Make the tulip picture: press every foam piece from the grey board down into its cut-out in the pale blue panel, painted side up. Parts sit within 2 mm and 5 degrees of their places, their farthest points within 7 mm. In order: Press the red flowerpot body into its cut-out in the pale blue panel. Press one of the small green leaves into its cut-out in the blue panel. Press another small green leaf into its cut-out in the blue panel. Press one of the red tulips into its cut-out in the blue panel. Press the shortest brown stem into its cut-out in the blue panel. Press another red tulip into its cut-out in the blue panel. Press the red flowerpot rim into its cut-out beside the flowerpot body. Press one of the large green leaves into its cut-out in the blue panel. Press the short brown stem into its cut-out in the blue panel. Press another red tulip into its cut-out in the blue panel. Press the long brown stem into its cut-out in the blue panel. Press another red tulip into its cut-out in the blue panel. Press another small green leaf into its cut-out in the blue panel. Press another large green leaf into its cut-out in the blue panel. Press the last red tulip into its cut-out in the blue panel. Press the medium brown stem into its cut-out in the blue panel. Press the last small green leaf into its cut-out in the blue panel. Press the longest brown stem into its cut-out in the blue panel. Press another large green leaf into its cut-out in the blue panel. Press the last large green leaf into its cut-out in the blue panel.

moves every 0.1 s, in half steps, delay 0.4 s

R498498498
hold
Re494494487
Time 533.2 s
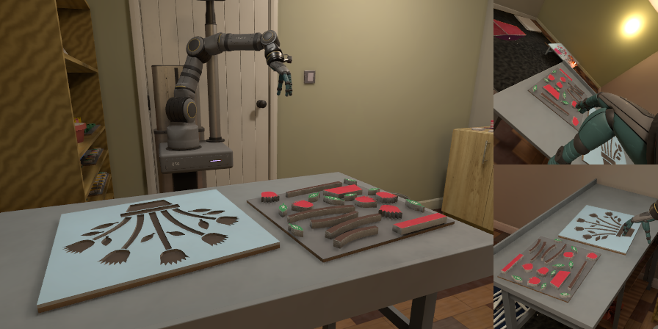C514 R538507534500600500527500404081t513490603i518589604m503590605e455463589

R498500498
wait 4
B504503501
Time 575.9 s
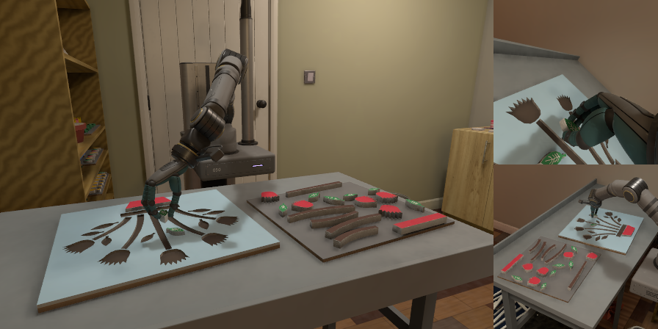C514 R453566400497599485412490453015t513525604i518552605m504553605e490487490

R436542495
R468530498
R486518499
hold
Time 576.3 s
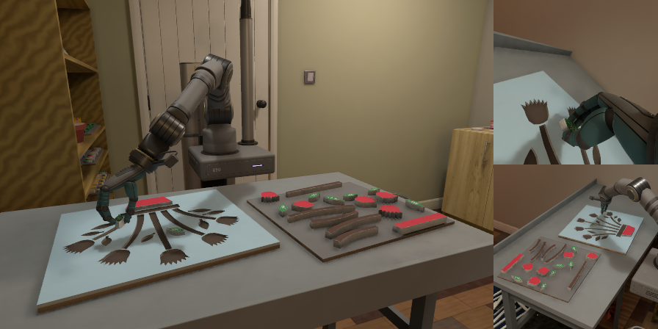C514 R431569398497599485411491456015t513525604i518552605m504553605e479492486

hold
hold
hold
hold
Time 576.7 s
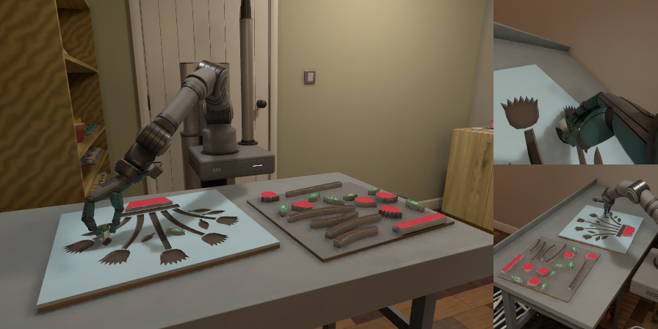C514 R427573398497599485411491456015t513525604i518552605m504553605e477495485

hold
hold
hold
R502500500
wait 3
R500504502
R500508502t500502499m500499499
R500514502
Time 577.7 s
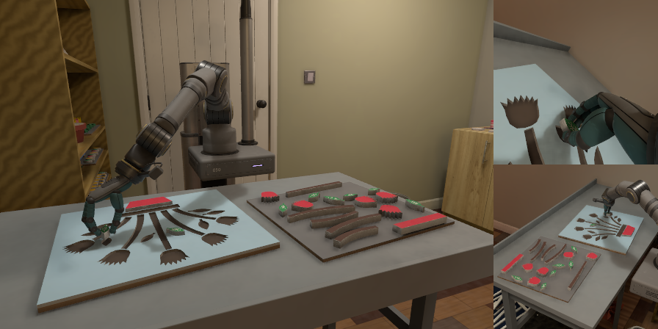C514 R428573398497599485411491456015t513525604i518552605m504553605e477495485

R500516500
R500516500t500502500
R500512500
R500508500
hold
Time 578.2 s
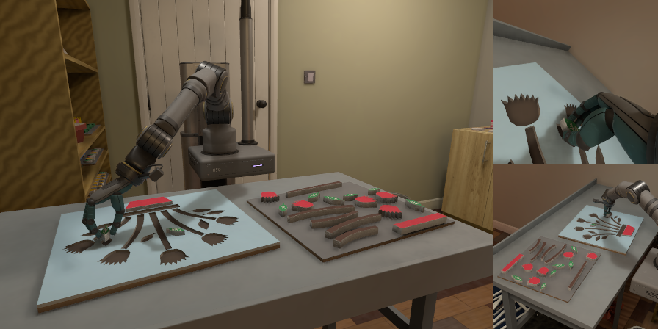C514 R428575398497599485410491456015t513525604i518552605m504552605e477496484

hold
hold
hold
Rt500501500
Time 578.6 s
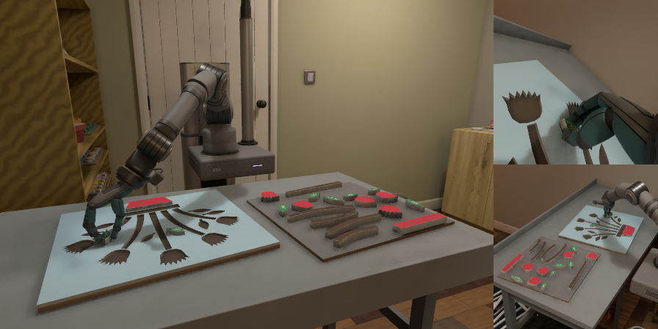C514 R428577398497599485411490456014t513525604i518552605m504552605e477497484

R498500500t500499500i500499500
Ri500501500m500501500
R498496500t500498500i500502500m500502500
R498490500t500498500i500503500m500503500
R500484500t500497500i500503500m500503500
R500478500t500498500
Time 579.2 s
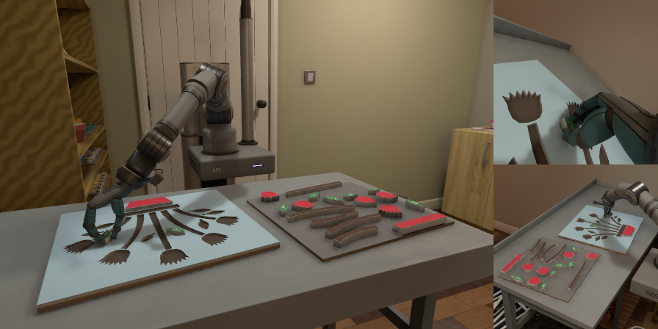C514 R427577398497599485411491456015t512524605i518552605m504552605e477497484

R504476501504502499500i500502500
R511480504513502498500m500501500
R517486508521502496500
R519494508524500495500
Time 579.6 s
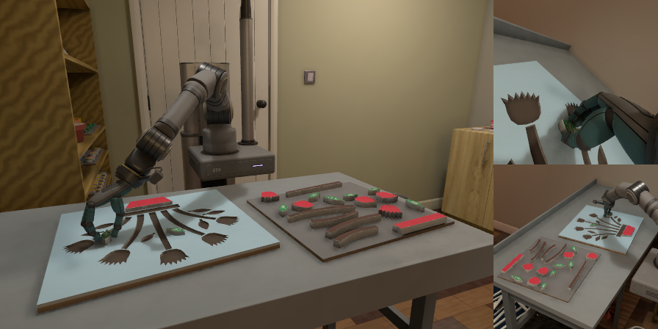C514 R427575398497599485410491456021t512522605i518556605m504556605e477496484

R519500508522500494500
R513508505515500495500
R507514504
R504518501
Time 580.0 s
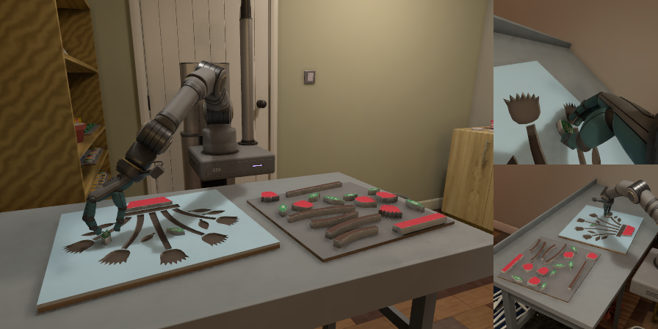C514 R429572399498600493410495457023t512521605i518557605m504556605e476496484

R502520500
R502522502m500501501
R502524502
R501522504
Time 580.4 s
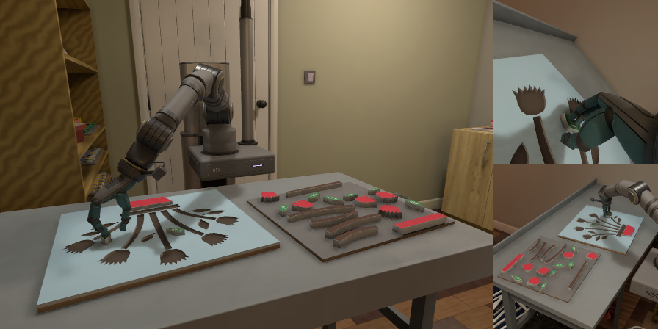C514 R431574400500600500410500457023t512521605i518557605m504556605e475497484

hold
R499508504i499501501m499501501
R497494504
R498480502i499502501m499502501
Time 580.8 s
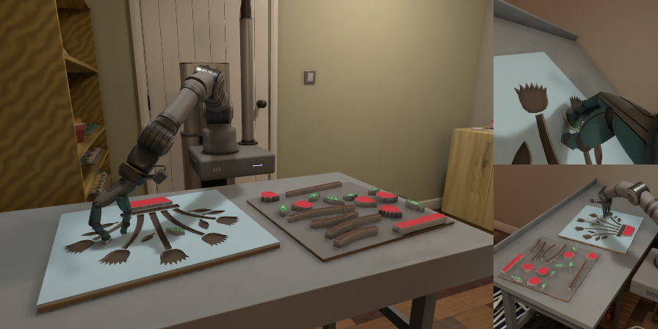C514 R431576400500600499410499456022t512521605i518556605m504556605e475498483

R498468502
R500462500m501500500
R500464500i501499500
R500474500i501499499
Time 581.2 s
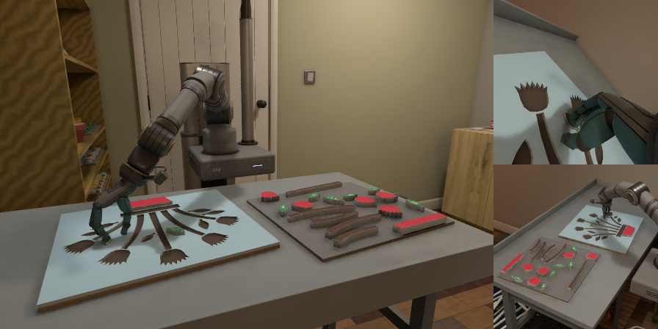C514 R431576401500600500410500456023t512521605i517557606m503557606e475498484

hold
hold
hold
hold
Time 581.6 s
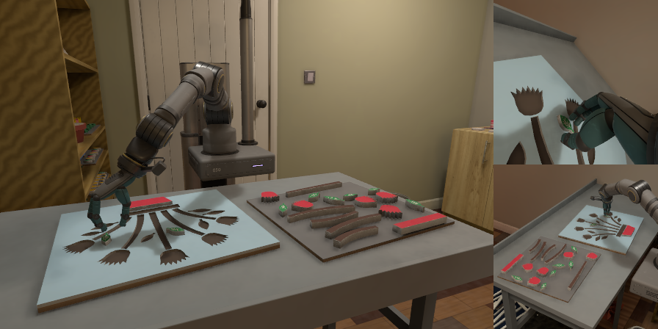C514 R431570401500600500410500457024t512521605i518557606m504558606e475495485

R513498509500494500500t500497500i500503500m500502499
R527498520500488500500t500492500i500509500m500508499
R554496537500478500500t500487500i500514500m500513500e526442534
R577496554500468500500t501483500i500516500m500517500e535426548
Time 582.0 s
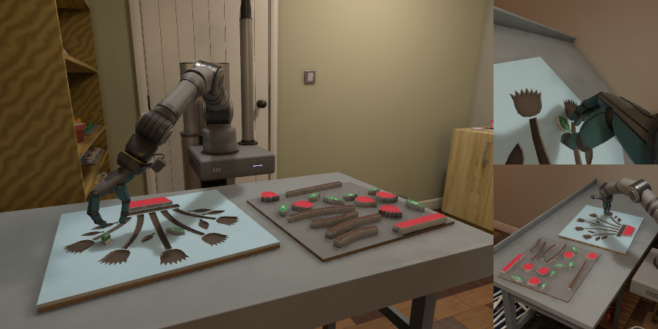C514 R431569400500600500410500457023t512521605i518557605m504558606e475495485

R600496569500458500500t501484500i500515500m500515500e545416562
R614496580500452500500e549416571
R619496585502450500500e548422575
R623496586502450500500e544432576
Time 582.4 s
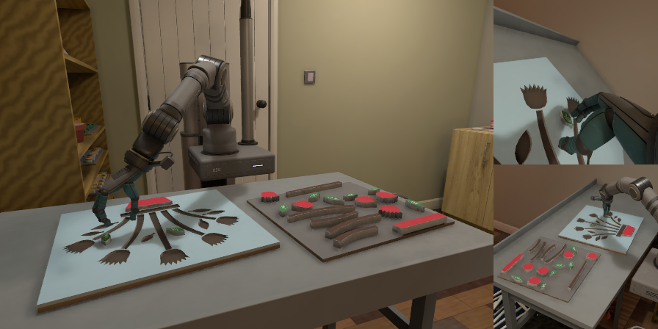C514 R437569405500600500414500448048t512509605i518570605m504570605e478488489

R623498586502448500500
R623498586502448500500m500501500
R623498588502448498500
R623496588502448498500
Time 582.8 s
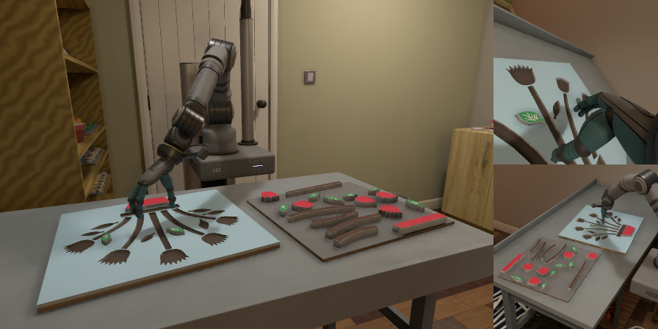C514 R455568417499600499431499428068t513499605i518580605m504579605e486475500

R623496588502448498500
R623496586502448500500
R623498586502450500500
R623498586504450501500
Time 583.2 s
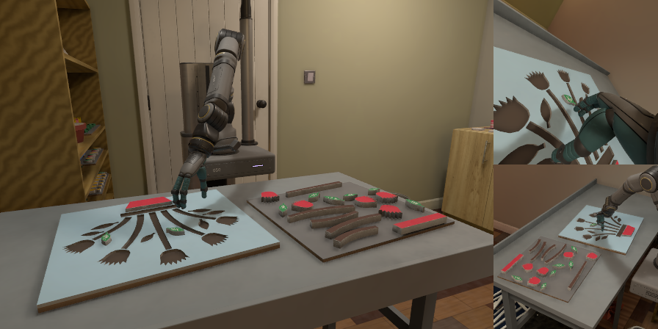C514 R475568431499600499454499411069t513498605i518580605m504580605e492468512

R625504587506450501500
R623510586508450502500
R614524580506452501500
R599532573502454498500
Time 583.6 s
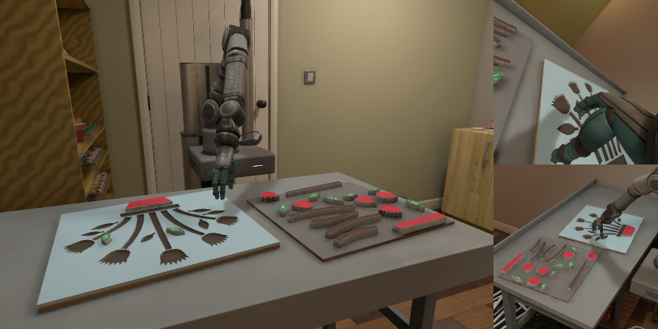C514 R494567444499600500480500402069t513498605i518580605m504580605e497464524

R574534556498464498500e601540563
R552524537495472495500e600546561
R529512520e570538545
Re538522526
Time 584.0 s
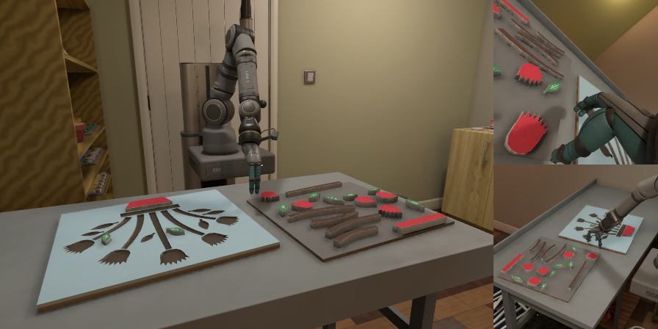C514 R512570457498600502506502400069t513498605i518580605m504580605e502463533

hold
hold
R500500498
hold
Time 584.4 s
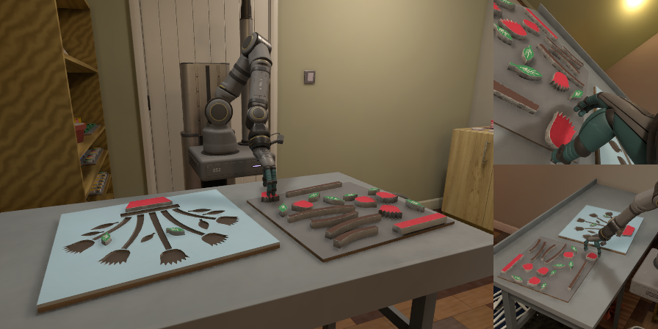C514 R519573462500600500517500402069t513498605i518580605m504580605e515469541

hold
hold
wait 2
R498500498
R496500497
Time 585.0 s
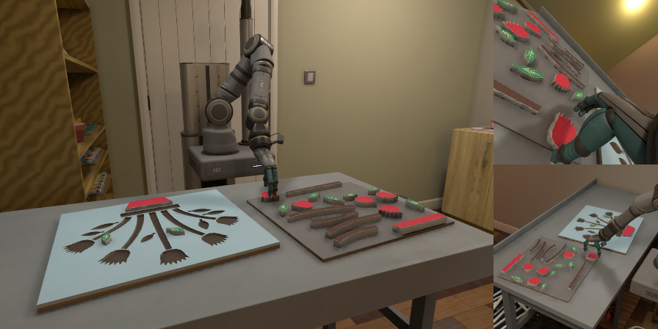C514 R519573462500600500518500402069t513498605i518580605m504580605e515470541

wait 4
R500508498t500505500i500494500m500495500
R500516498t500510500
R500524498i500494500m500495500
R500526498t499504500i500494500m500495500
R500524500t499503500i500496500m500495500
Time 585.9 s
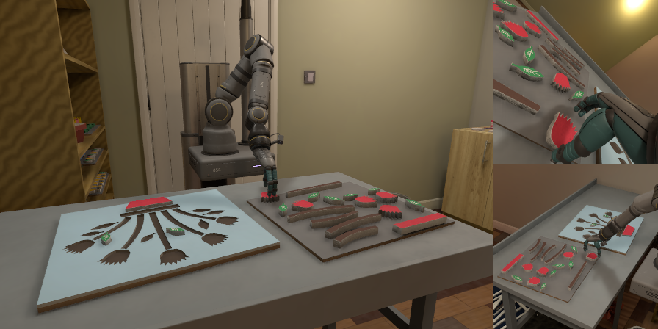C514 R519573461500600500518500402069t513499605i518580605m504580605e516470541

R500518500t500501500i500499500m500499500
Rt500502500i500499500
Rt500503500
Rt500502500i500498500
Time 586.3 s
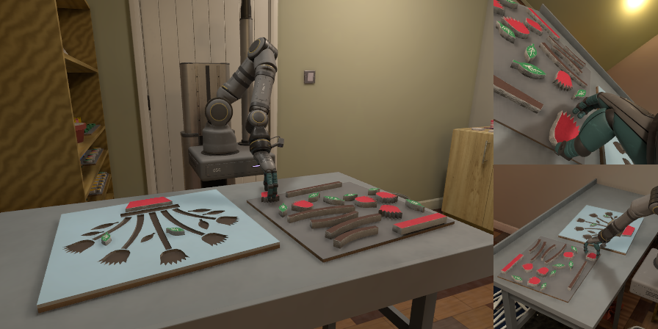C514 R519576461500600500518500402053t513507605i518571605m504573605e521474541

Rm500499500
hold
Rt500502500
hold
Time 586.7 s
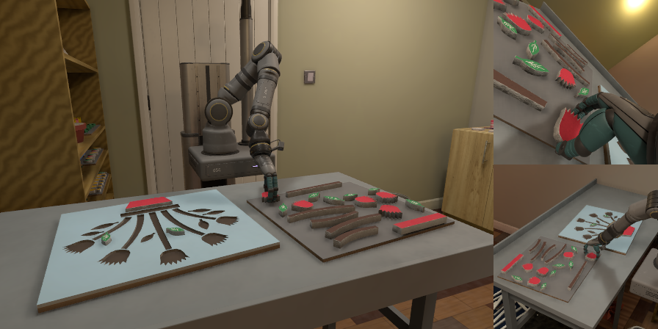C514 R519578461500600500518500402051t513508605i518571605m504573605e522476541

Ri500498500
R498498498
R498486498
R496470497
R491462494502502500500
R484462491504504503500
R478464485505506503500
R475466483505508503500
R473466480504508501500
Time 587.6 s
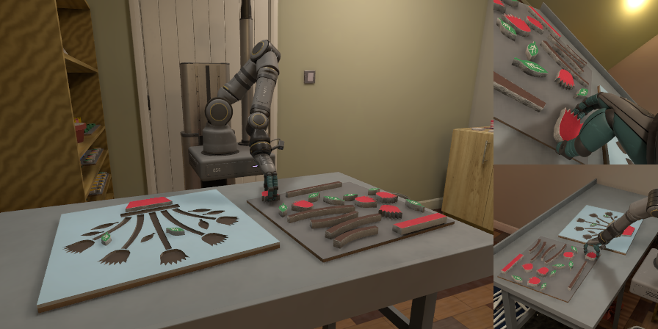C514 R519576461500600500518500402051t512508605i518570605m504573605e518472540

R454464464502512500500t501502500m500499500
R423466446500514500500
R396474428500520500500
R377484420498522500500
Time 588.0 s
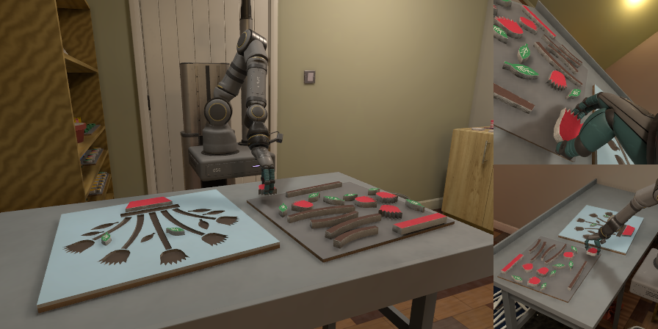C514 R516571460498600503514504401051t512508605i518570605m504573605e502463534

R372494417498522500500
R370498416496522499500
R368498416496524499500
R368498416494524499500
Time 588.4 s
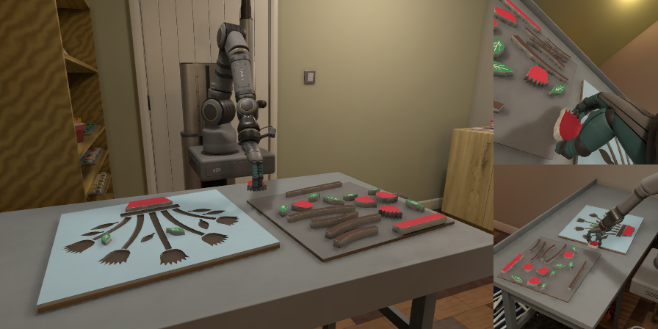C514 R505566452499600504507504400050t513508605i518570605m504572605e488461527

R368498416496524499500
R368498416496524499500t500503500
R366498416498524500500i500498500
R366498416498524500500
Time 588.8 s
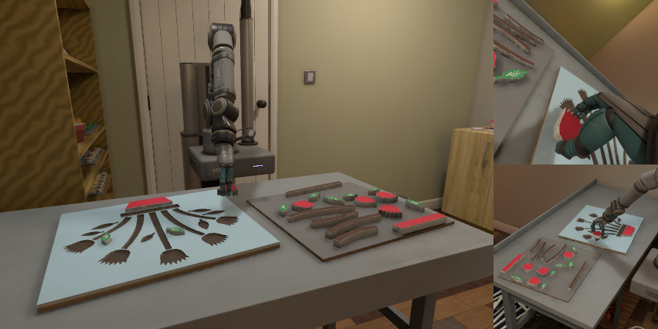C514 R485566439499600502495502400050t513508605i518570605m504572605e481463518

R368500416498524500500
R370500416498524500500
R372500417498524500500
R372498417498524500500
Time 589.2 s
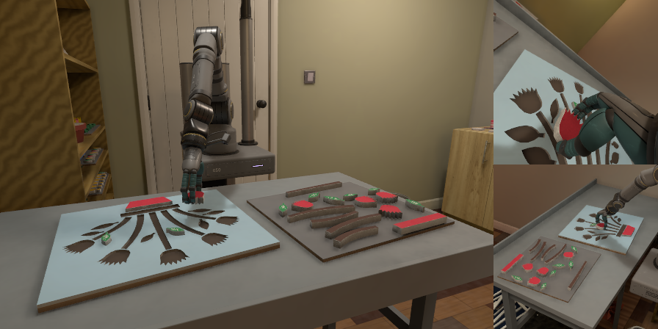C514 R465566426499600501482501402050t513509605i518570605m504572605e469468509

R372500419500526500500
R372504419500524500500
R377514422500524500500
R388528426498522502500
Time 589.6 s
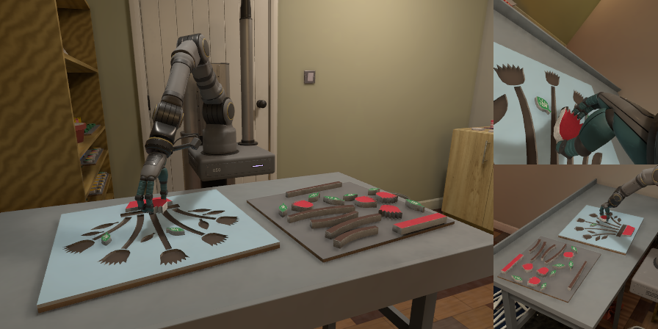C514 R445566412500600500470500405050t513509605i518570605m504572605e459476502

R412538443498518502500
R440544461498512502500
R468536479
hold
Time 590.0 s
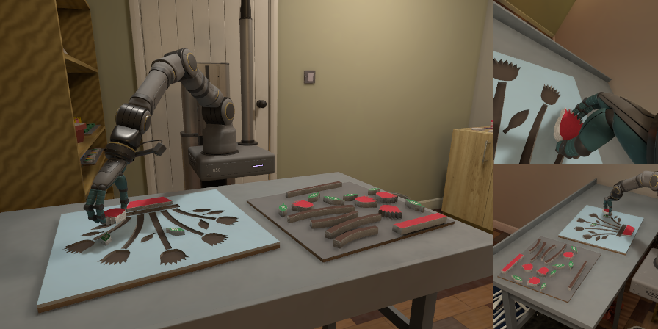C514 R426567400501600501457501410049t513509605i518570605m504572605e451491493

hold
hold
hold
hold
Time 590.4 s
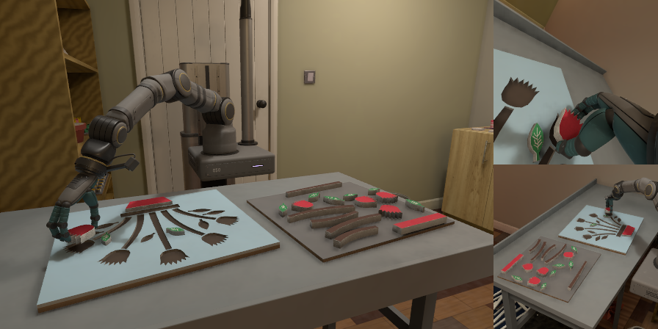C514 R416573394501600500452501413049t513509605i518570605m504572605e448502489

hold
hold
hold
R502498500
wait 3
R500504500
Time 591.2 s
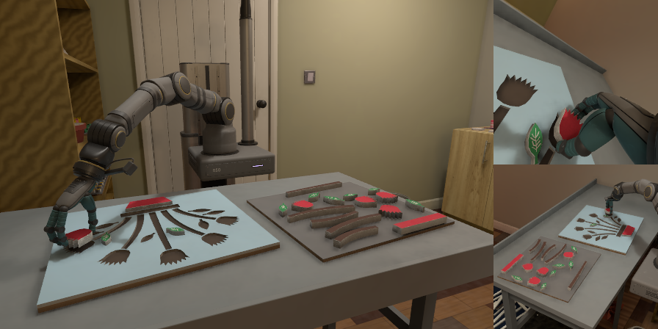C514 R416573393500600500451500413049t513509605i518570605m504572605e449502489

R500508502
R500512502
R500514500t499502500
R500516500
R500514500
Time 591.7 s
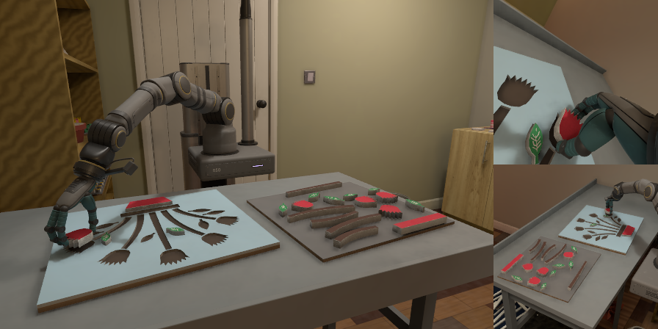C514 R416574394500600500451500413049t513509605i518570605m504572605e449502489

hold
R500504500
hold
hold
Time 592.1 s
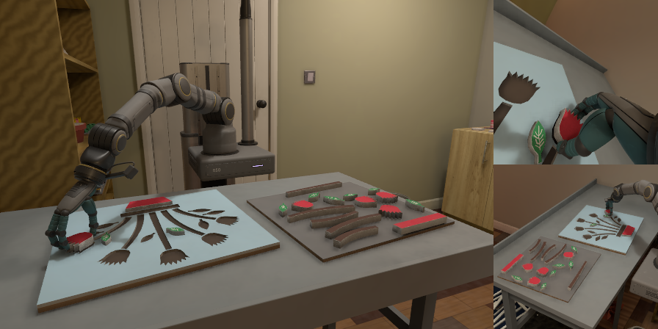C514 R416576394500600500451500413049t512509605i518570605m504572605e449503488

hold
Rt500501500i500499500
R500500498t501500500i500501500
R498498498t500499500m500501500
Rt500498500i500502500m500502500
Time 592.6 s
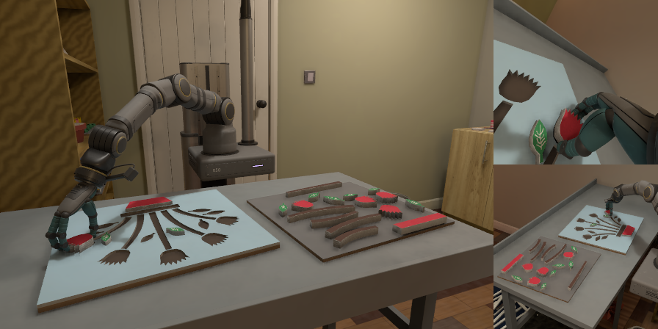C514 R416577394500600500451500413049t512509605i518570605m504572605e449503488

R500490498t500497500i500503500m500503500
R500484500t500497500i500503500m500503500
R502478502m500501500
R505476507i500502500
R509480516
R515486526
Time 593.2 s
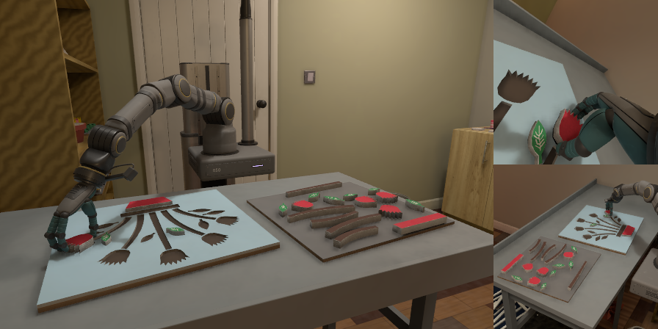C514 R415576393500600500451500413054t512506605i518572605m504574605e449503488

R520492533t501499500
R523496535502500500500
R522500533
R517502528
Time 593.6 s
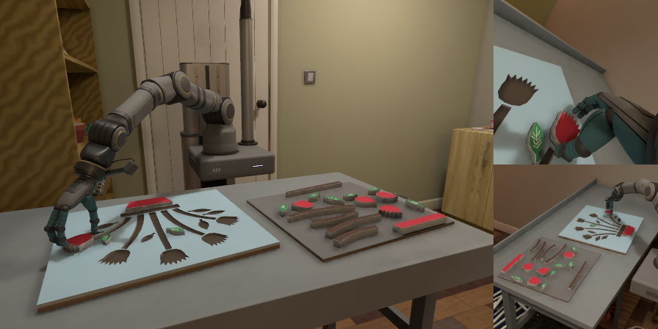C514 R416573395500600500451500413057t512505605i518574605m504575605e449499490

R511510518
R506514509
R504518503
R502520500
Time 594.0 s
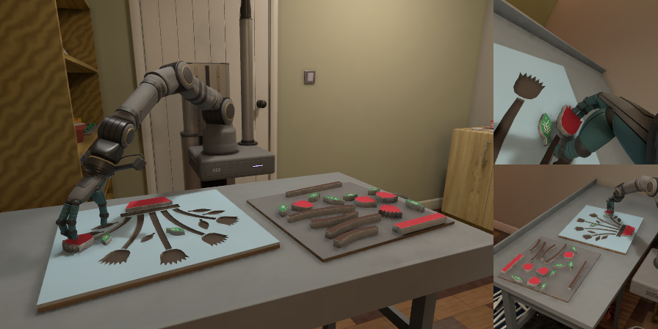C514 R419572400500600500451500413058t513504605i518574605m504575605e451492492

R502524502
R502526502e493512496
R502524502i499500500m499501501
hold
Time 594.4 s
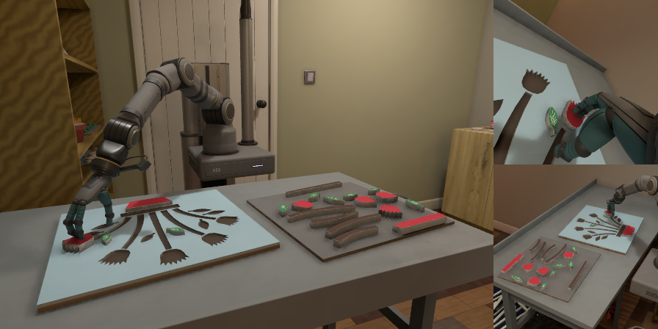C514 R420574401500600500451500413057t513504605i518574605m504574605e452492492

R500508502
R500496500
R500482500
R500470500m500500501
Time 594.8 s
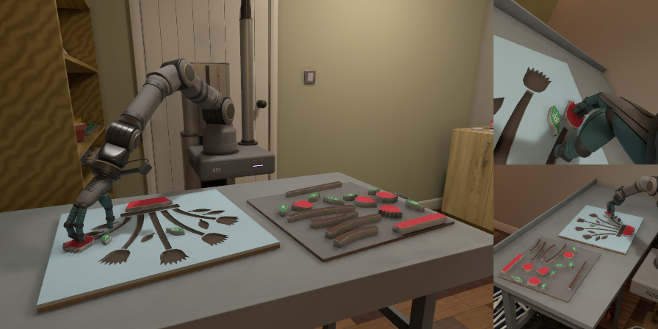C514 R421576401499600499452498413058t513504605i518575605m503575605e451492492

R500462500
R500464500
R500474500m500499499
R500486500
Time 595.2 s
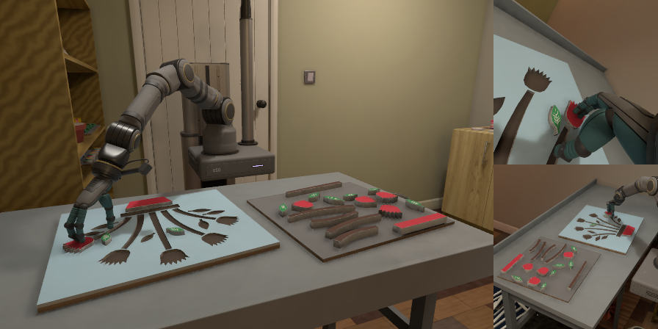C514 R421575402500600500452500413058t513504605i517574605m503575606e451492493

hold
hold
hold
R515500499500496500500t500502500i501497500m500497500
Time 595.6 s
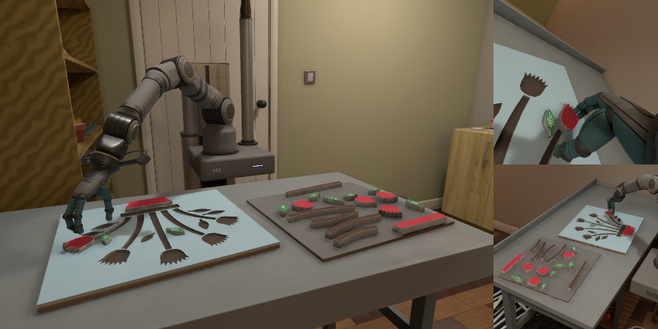C514 R421570402500600500451500413058t513504605i517574605m503574605e451490494

R533498499500492500500t500507500i501491500m500492500
R566498499500486500500t500511500i500488500m500488500
R594496499500482500500t500511500i500489500m500489500
R618498500500478500500t500509500i500495500m500495500
R635496499500474500500t500503500i500496500m500497500
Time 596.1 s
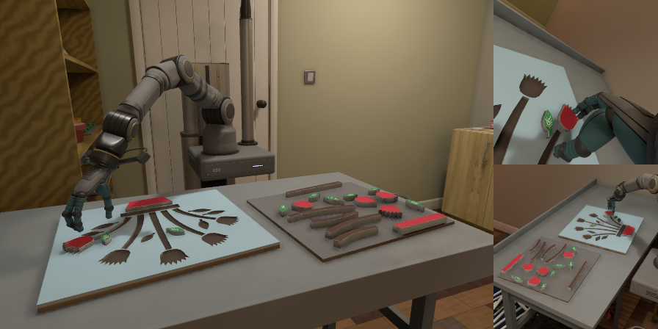C514 R421569402500600501452500412055t513505605i518573605m503573605e451489494

R643496498500472500500i500499500m501500500
R647496499500470500500t500501499i500498500m500498500
R647496499500470500500t500502500
R649496500500470498500t500503500m500499500
